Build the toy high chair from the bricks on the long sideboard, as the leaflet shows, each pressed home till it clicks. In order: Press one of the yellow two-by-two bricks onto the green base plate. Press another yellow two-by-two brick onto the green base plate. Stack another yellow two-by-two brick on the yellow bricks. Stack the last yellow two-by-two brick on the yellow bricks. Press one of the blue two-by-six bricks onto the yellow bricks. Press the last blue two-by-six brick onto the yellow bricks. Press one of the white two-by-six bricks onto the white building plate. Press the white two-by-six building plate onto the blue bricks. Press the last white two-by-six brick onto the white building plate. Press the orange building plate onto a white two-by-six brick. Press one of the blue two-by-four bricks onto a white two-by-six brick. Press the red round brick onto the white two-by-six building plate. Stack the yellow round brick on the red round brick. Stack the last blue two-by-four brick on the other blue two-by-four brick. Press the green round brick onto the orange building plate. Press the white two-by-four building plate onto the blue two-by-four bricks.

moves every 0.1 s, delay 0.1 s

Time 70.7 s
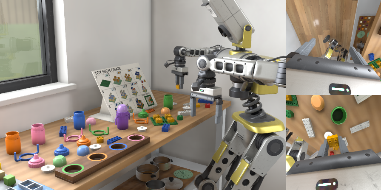C513 R554604728500600501456500590031e620557761 L560597552500600500436500577110e616545506

R480500449500509500500
R480500449500510500500
R480502448499510500500
R480506448499510501500
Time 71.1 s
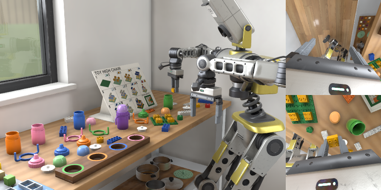C513 R545605706501600500468500595031e593555763 L561597552500600500436500577110e616545506

R481511450500509501500
R483521455500508500500e445503475
R484530460499507500500e455506473
R489537472499505501500
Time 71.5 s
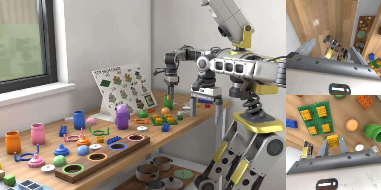C513 R537612685501600500480500598031e566555753 L560597552500600500436500577110e616545506

R494540484500503501500
R497533494
R499522499
R500511501
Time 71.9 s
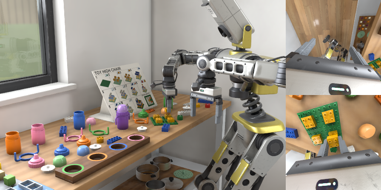C513 R534626679500600501484499599031e556561746 L560597552500600500436500577110e616545505

hold
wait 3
R500500500
R500501501
R500503501
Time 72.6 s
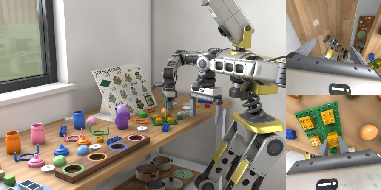C513 R534628679500600500484500599031e556562746 L561597552500600500436500577110e616545505

R500504500
R499504500
R499506500
R500508500
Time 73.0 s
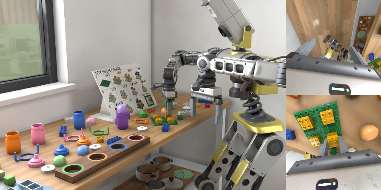C513 R534629679499600500484500599031e556562747 L561597552500600500436500577110e616545506

R500510500500500499500
hold
hold
R500504500
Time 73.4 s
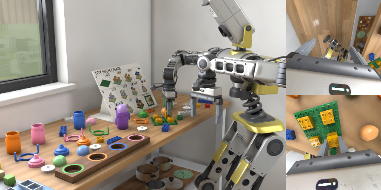C513 R534629679499600500484500599031e556562747 L561597552500600500436500577110e616545506

R500499500
R499498500
hold
R500500499
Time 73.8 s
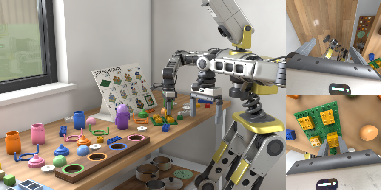C513 R534629679500600500484500599031e556562747 L561597552500600500436500577110e616545505

R500502499
R500505500
R500506501
R500506501
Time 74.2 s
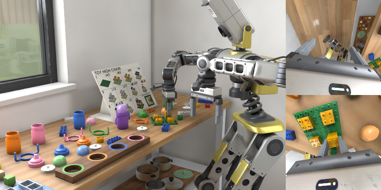C513 R534629679500600500484500599031e556562746 L561597552500600500436500577110e616545505

R500508501
R500508501
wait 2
R500502501
R500499501500500500512
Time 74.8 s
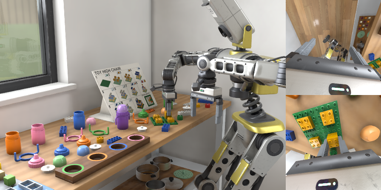C513 R534630679500600500484500599031e556563746 L561597552500600500436500577110e616545506

R500498501
R500498500
hold
R500497500
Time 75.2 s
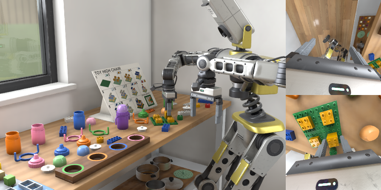C513 R534630679500600500484500599043e556562747 L561597552500600500436500577110e616545505

R500486500
R500475500
R500473500
R500478500e500488501
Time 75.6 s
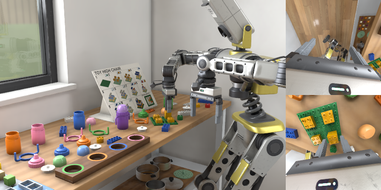C513 R534624679500600500484500599043e557561747 L560597552500600500436500577110e616545506

R500487500e499491499
Re500498500
hold
hold
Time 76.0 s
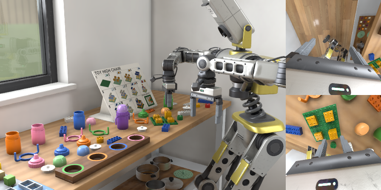C513 R534618679500600500484500599043e557557747 L561597552500600500436500577110e616545506

hold
B499500506
B499500516
B500500529
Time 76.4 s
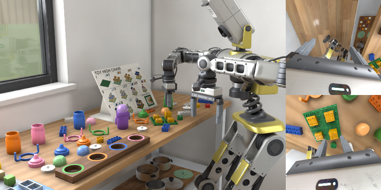C513 R534618678500600500483500599043e556558747 L562597551500600500435500576110e617545505

R500500499 B500500540
B500500550
R500500499 L501500499 B500500558
B500500565
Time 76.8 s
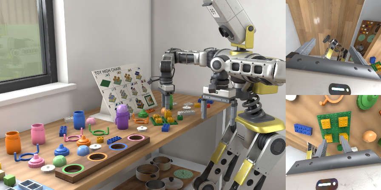C513 R529618666500600500470500595043e544558738 L573597543500600500426500567110e632545505

B500500571
L501500500 B500500576
B500500578
B500500578
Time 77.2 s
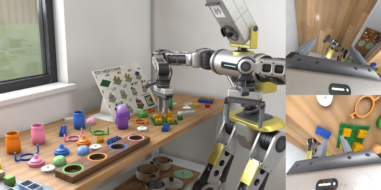C513 R525618644500600500450500587043e524558719 L595597534500600500413500549110e659546510

B500500576
B500500573
B500500567
B500500560
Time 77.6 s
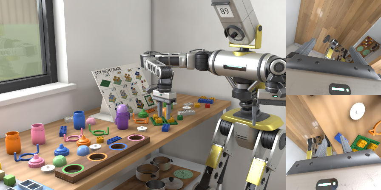C513 R526618621500600500432500573043e508558693 L619597530500600500404500528110e688546521

B500500552
L499500500 B500500543
B500500532
B500500520
